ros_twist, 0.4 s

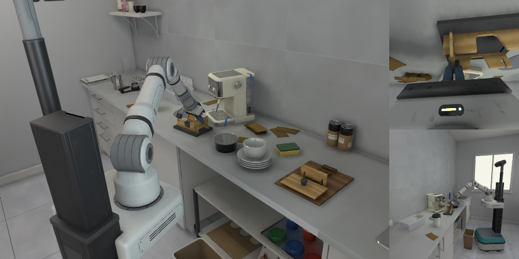R 798 236 69, 51 -11 -85, 21 98 0, 4. Base. Camera -544 -682 758, 74 53 -41, 56 -83 -6

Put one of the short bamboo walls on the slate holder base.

twist: {linear: {x: 0.001, y: -0.001, z: -0.043}, angular: {x: 0.00, y: 0.00, z: 0.00}}
gripper: {position: 0.000}
cmd_vel: {linear: {x: 0.000, y: 0.000}, angular: {z: 0.000}}
